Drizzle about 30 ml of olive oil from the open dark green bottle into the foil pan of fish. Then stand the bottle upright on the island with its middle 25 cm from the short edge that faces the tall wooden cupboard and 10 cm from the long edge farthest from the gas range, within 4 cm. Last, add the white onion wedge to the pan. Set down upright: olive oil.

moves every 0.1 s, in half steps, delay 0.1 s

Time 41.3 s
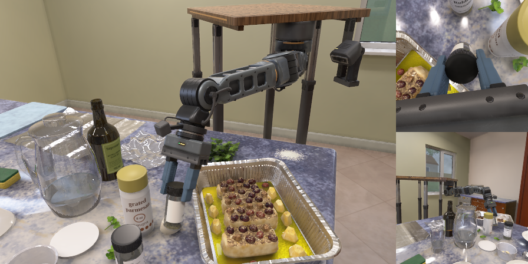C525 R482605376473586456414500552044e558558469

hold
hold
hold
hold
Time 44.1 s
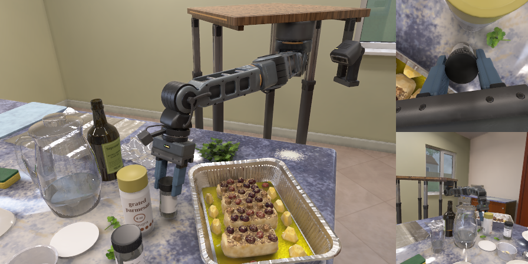C525 R476613396482596477418499558044e551559472

R502494500497500505500
R503494497497500511500
R507494496499500519500
R505494497500502523500
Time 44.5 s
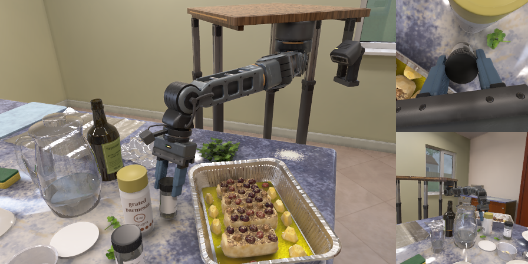C525 R476613395477594475418495558044e559558469

R503494497500502525500
R501496498500502525500
R501496498501500518500
R502494500501500512500
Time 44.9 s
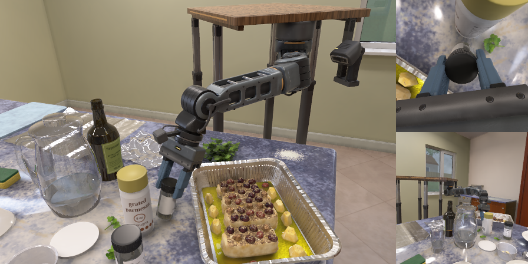C525 R476613394461589476421481559044e570560465

R500494502500500506500
hold
hold
hold
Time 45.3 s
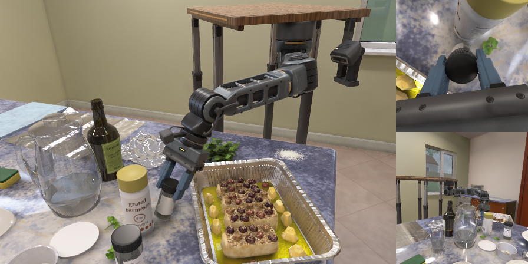C525 R476613394457587476422478558044e572560464

hold
hold
R499496502
hold
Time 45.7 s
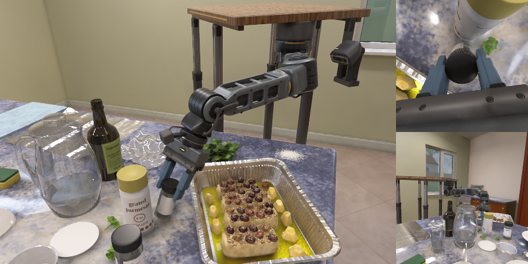C525 R476613394457587476422478558044e572560464

hold
hold
R503496512500502498500
R504496524499504494500
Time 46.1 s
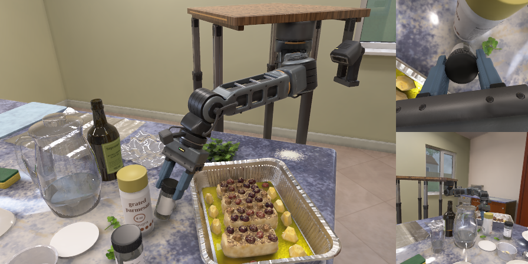C525 R476613394458587476422478559044e572560464

R501496529499504494500
R498496532499502496500
R496498534499502496500
R494496534
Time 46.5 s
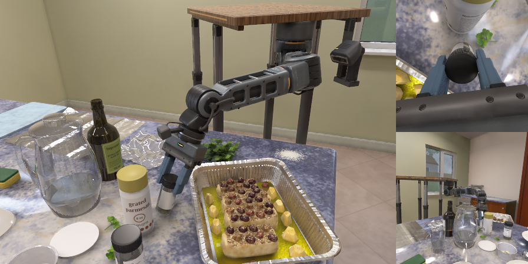C525 R476613401460588475423482561044e574557464

R492496535500504498500e507482502
R492496535
R492496533500502498500
R492494533500502498500
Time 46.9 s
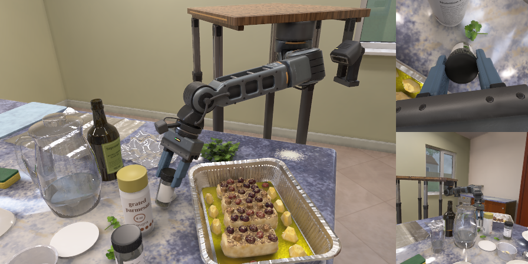C525 R474613408461589476424484562044e576553465

R492496535500504498500
R492496533
R492496533500502498500
R494496533501502498500
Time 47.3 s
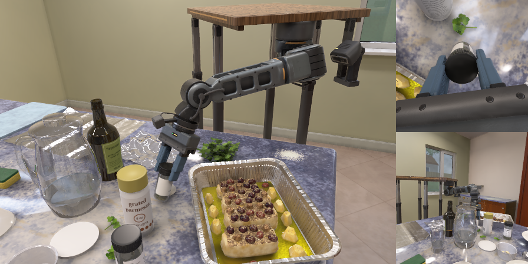C525 R472613415462589476425485564044e576551465

R499496519501502496500
R504496501502500493500
R511494479506496492500
R514494464508494490500
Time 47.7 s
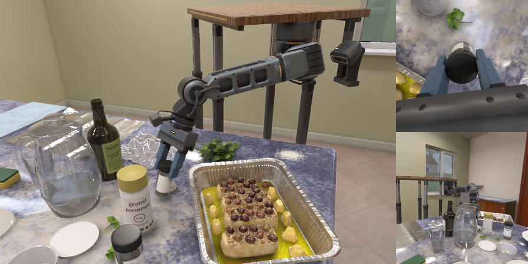C525 R473613415466592478424487563044e574551466

R514494464506494490500
R512494474502496493500
R507494488
hold
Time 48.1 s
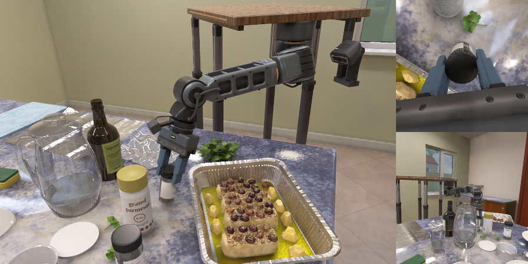C525 R475613408472594480421489561044e569553466

hold
hold
hold
R501496498501500496500
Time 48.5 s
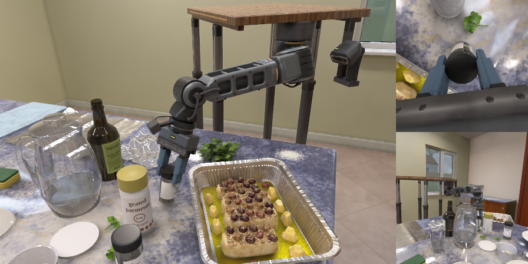C525 R475613408472594480421489561044e569553466

R500498494504500491500
R499500488504500484500
R500500485504500483500
R501498487502500483500
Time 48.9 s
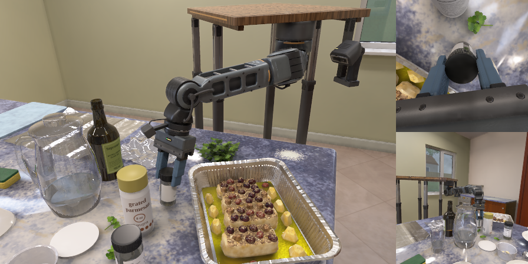C525 R475613405481597483421495560044e558555470

R501500489503500487500
R501504496502500491500
R502508500
hold
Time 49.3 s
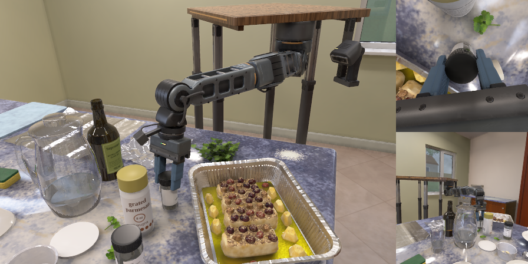C525 R475615404488598485420500560044e549558473

R500498502
hold
hold
R501496504
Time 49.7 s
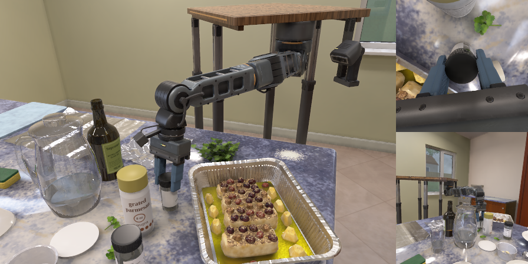C525 R475615404488598485420500561044e548559473

hold
R500496502500500500523
hold
hold
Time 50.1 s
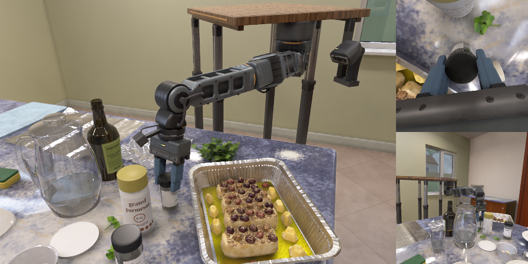C525 R475615404488598485420500560044e548559473

hold
hold
hold
hold
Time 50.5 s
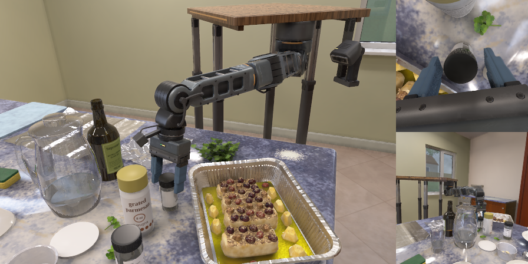C525 R475615404488598485420500561067e548559473

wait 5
R503494503
hold
hold
R502496501
hold
hold
R500490502
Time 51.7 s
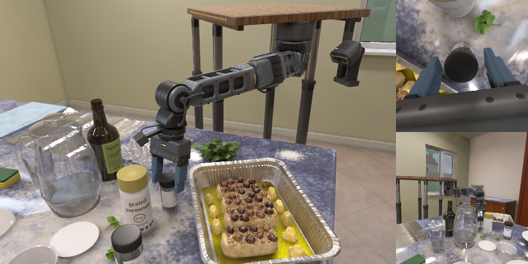C525 R475615404488598485420500561067e549559473

R500478502e502482500
R501464504e504466499
R503454503e502458500
R502448501e498458500
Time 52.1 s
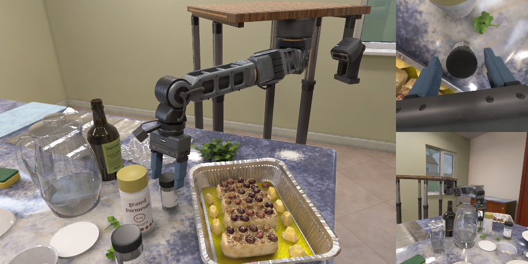C525 R475610404488598485420500561067e549552473

R500444502e499454502
R501446504e498454500
R501452504e500456500
R500452502e500458500
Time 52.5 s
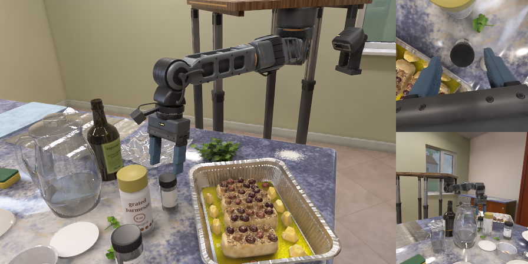C525 R475599404488598485420500561067e549542473

R502454501e500458500
R503452503e500456500
R501454504e500458500
R500454502e500460500
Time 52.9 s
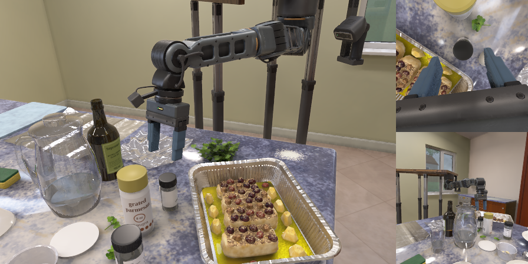C525 R475589404488598485420500561067e549532473

R500452502e500458500
R501452504e500456500
R501454504e500456500
R502462501e502460500
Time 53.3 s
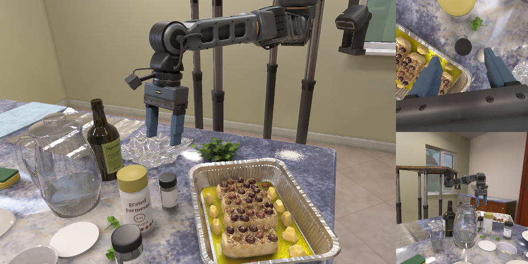C525 R475580404488598485420500561067e549522473

R502472501e501472498
R501484504e502488500
R501494504
hold
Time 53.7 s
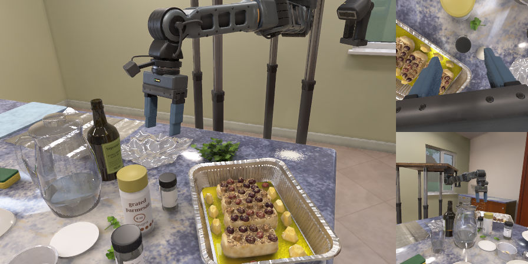C525 R475576404488598485420500561067e549519473

hold
hold
R502494516499502502526
R504492534497504503500
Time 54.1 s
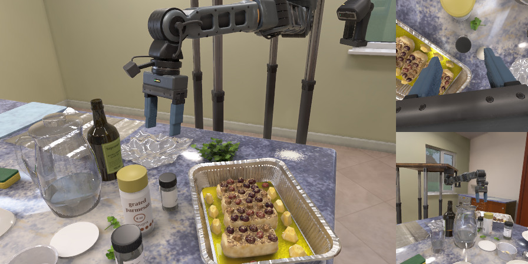C525 R475576404488598485421500561067e551518472

R507490554495506503500
R506492573493508506500
R510492588492508508500
R511492600492510508500
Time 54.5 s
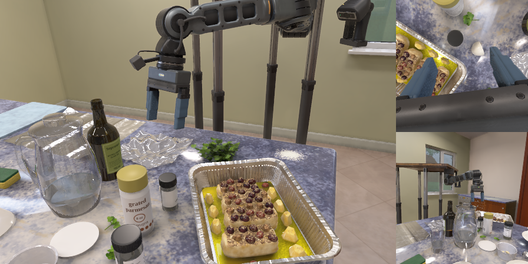C525 R476575417484597481424500564093e569509467

R510492597494510508500
R508494582494510508500
R505494563495508505500
R504494542497504503500
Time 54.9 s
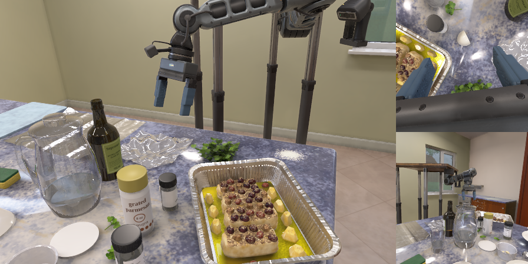C525 R478574436476594476428500570093e579501467

R502496524
hold
hold
hold
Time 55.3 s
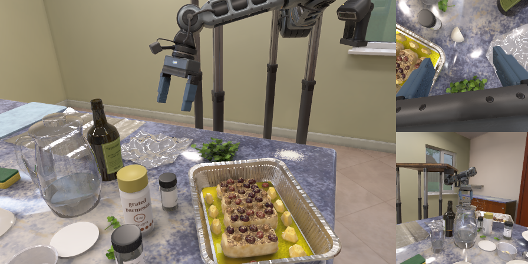C525 R479574440475594476429500571093e580500467

hold
hold
R496498507503500503500e499496502
R487502516506500507500e498500500
R476506529511498512500e497510497
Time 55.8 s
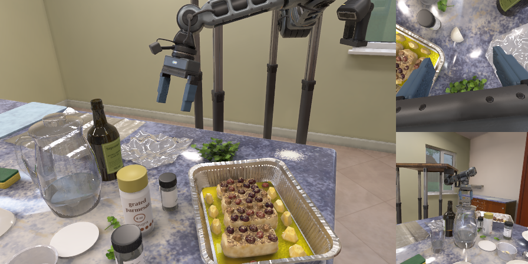C525 R478574440474594477429498570093e580500468

R465510540517496518500e499512496
R455512550522494523500e497518495
R447510561528492528500e496524493
R441506570535490532500e498526492
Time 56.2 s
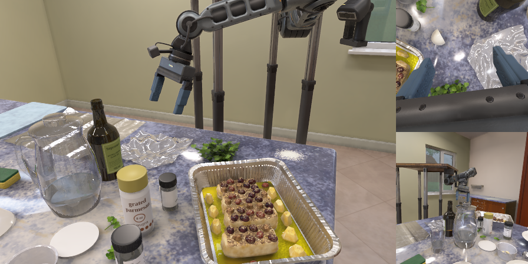C525 R469577449461591489428477566093e579504467

R435500576540488535500e496528493
R431494579545484538500e496536491
R429484578551478539500e496540491
R430474575555474540500e494542491
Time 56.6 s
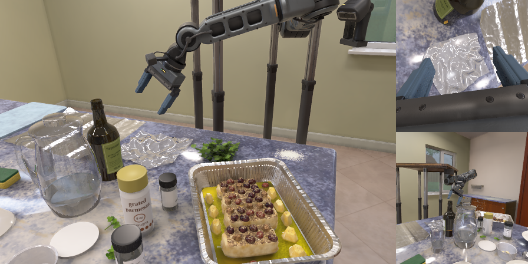C525 R454578466438578511433440544093e577510465

R432466567560472541500e496540493
R437458553562468540500e494542493
R444454539565464537500e494548493
R450454523567462537500
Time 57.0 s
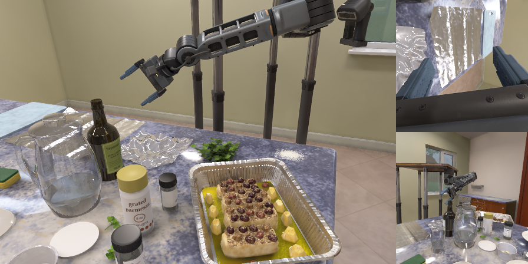C525 R440571479415547522450413495093e576519464

R460460506568460534500
R471468491567458530500
R480476478565456527500
R490488469564456523500
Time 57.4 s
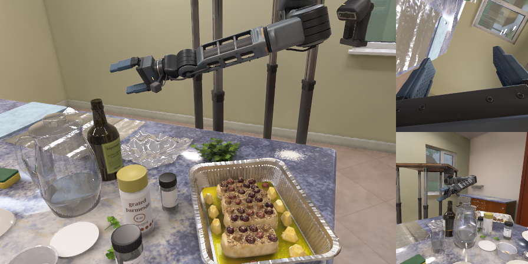C525 R431563478402516509482423439093e574528463

R500502461561456520500
R508512457556456519500e494546501
R514522457551458516500e493540504
R521530462546460511500e497536503
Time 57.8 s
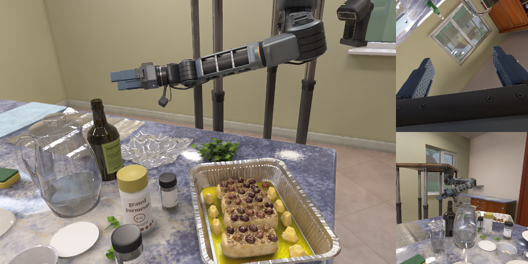C525 R431565469402504479517458411093e573538464

R525534467541464508500e495532503
R526536471535468508500e495528503
R525530477528470505500e495522503
R525530483523474502500e495520503
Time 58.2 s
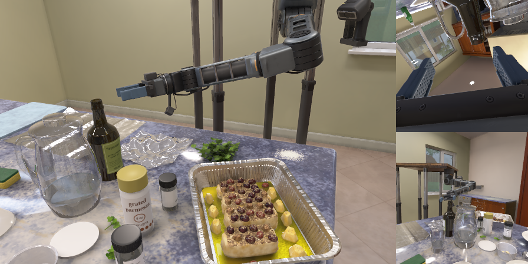C525 R437573461411508456543487411093e572544464

R520524489519480501500e497514503
R515518492513486501500e498506500
R510510498509492502500e498504500
hold
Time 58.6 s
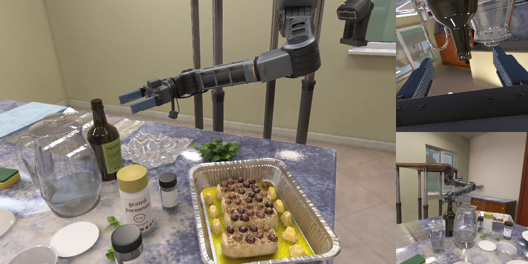C525 R440579458417514446555499416093e571547465

R502496501
hold
hold
R488498495500500500482
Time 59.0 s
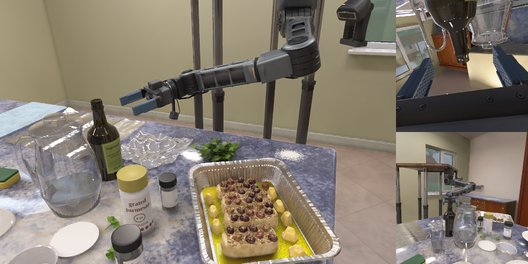C525 R441579458418514445555500417093e571547465

R474500486
R455502476e459500510
R440504466
R435504465
